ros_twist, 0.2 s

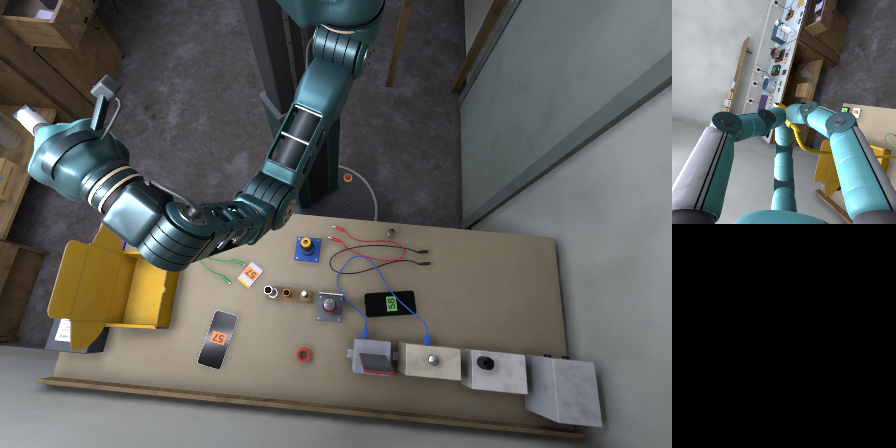R 76 -488 677, -90 -27 -35, 34 10 -94, 3, tips 0 -6 149, 9 5 152, -10 6 151. Base. Camera 497 -331 1072, -23 18 -95, 59 81 1

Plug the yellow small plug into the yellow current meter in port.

twist: {linear: {x: 0.006, y: 0.014, z: 0.180}, angular: {x: -0.04, y: 0.11, z: 0.07}}
gripper: {position: 0.000}
thumb: {thumb_x: 0.000, thumb_y: 0.000, thumb_z: 0.000}
index: {index_x: -0.001, index_y: 0.005, index_z: -0.005}
middle: {middle_x: 0.000, middle_y: 0.005, middle_z: -0.002}
cmd_vel: {linear: {x: 0.000, y: 0.000}, angular: {z: 0.00}}
